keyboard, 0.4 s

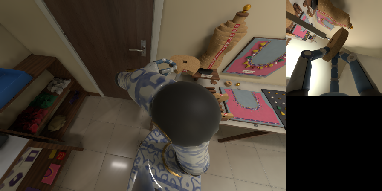R 146 320 373, 94 0 35, -1 -100 2, 12, tips 0 -22 146, 0 7 144, -10 7 142. Base. Camera 743, 0 84 54, 100 0 0

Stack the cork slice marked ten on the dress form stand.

> a4 f23 w3 k4 e1
